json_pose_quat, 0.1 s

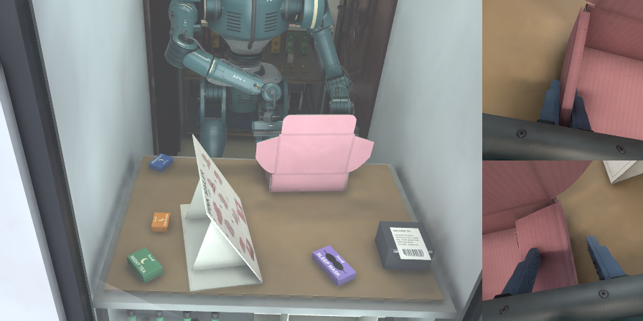R 524 28 891, 50 1 -87, -1 -100 -1, 63. L 520 259 840, 51 -1 -86, -2 -100 1, 9. Base. Camera 1785 -225 1769, -82 10 -57, 10 99 4
{"right": {"position": [0.524, 0.028, 0.891], "rotation": [0.004, -0.966, 0.006, -0.258], "gripper": 0.063}, "left": {"position": [0.520, 0.259, 0.840], "rotation": [0.005, 0.964, -0.008, 0.264], "gripper": 0.009}, "base": [0.000, 0.000, 0.000]}

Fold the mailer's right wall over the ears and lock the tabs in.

{"right": {"position": [0.525, 0.031, 0.882], "rotation": [0.000, -0.966, 0.005, -0.259], "gripper": 0.057}, "left": {"position": [0.518, 0.260, 0.825], "rotation": [0.006, 0.967, -0.006, 0.256], "gripper": 0.000}}
